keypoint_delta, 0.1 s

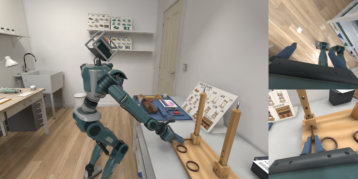R 275 464 637, 86 51 9, 10 -1 -99, 13. L -272 379 1548, 0 100 0, 65 0 -76, 110. Base. Camera 514, 1 28 96, 100 -3 0

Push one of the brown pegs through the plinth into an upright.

R506500501502500486500500511 B500500500
